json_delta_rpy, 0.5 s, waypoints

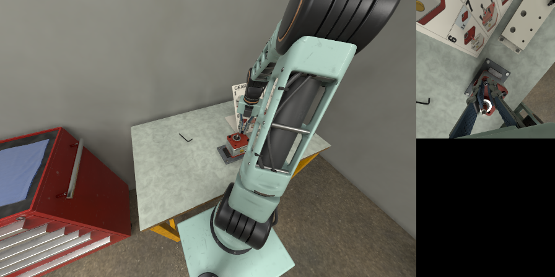R 384 -263 134, 0 0 -100, -68 -74 0, 10. Base. Camera -9 105 662, 59 -25 -76, -39 -92 0

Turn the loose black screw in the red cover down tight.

{"arm": {"position": {"x": 0.7, "y": -2.0, "z": -0.1}, "rotation": {"roll": -0.3, "pitch": -0.1, "yaw": -67.1}, "grip": 0.00}, "base": {"forward": 0.2, "left": 0.2, "turn_left": 0.0}}
